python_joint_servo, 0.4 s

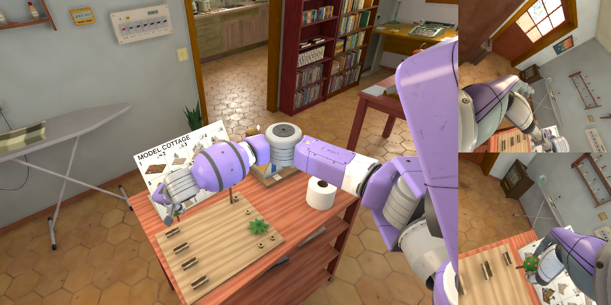R joints 116 47 -92 83 49 -84 58, 628 -342 987, -12 -28 -95, 90 -43 1, 20, tips 15 22 124, 15 68 125, 7 45 66, -10 42 58. L joints 76 45 -11 135 63 -73 127, 481 96 1269, 29 -95 -5, -90 -29 31, 96, tips 15 12 123, 21 -106 124, 4 -106 125, -13 -107 122. Torso joints 428. Base. Camera 379 162 1597, 10 -79 -61, -100 -7 -7
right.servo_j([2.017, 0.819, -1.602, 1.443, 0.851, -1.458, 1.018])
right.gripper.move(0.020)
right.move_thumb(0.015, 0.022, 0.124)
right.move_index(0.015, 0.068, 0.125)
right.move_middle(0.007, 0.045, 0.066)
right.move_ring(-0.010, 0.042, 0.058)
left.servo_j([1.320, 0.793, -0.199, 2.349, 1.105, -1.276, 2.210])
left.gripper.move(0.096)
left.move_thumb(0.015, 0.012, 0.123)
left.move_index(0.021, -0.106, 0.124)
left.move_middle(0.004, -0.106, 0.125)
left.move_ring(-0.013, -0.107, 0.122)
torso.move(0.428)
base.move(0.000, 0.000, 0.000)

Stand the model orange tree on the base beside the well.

right.servo_j([2.158, 1.010, -1.564, 1.608, 0.927, -1.604, 0.954])
right.gripper.move(0.005)
right.move_thumb(0.015, 0.032, 0.122)
right.move_index(0.016, 0.057, 0.122)
right.move_middle(0.007, 0.045, 0.063)
right.move_ring(-0.010, 0.043, 0.056)
left.servo_j([1.322, 0.793, -0.199, 2.349, 1.104, -1.277, 2.212])
